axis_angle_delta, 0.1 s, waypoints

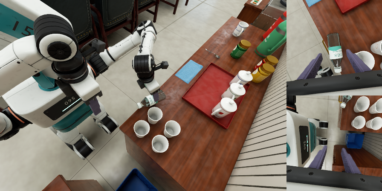R 310 31 1090, 0 0 -100, 100 -7 0, 50. L 373 319 913, 10 29 -95, 94 -34 0, 84. Camera 555 -37 1513, -29 44 -85, 75 65 8

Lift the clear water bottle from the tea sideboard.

right position: 0.0 0.0 0.0; rotation: 0.23 -0.63 0.74 0.3; gripper: 4.9
left position: 0.0 0.0 -0.5; rotation: -0.10 -0.34 -0.94 0.7
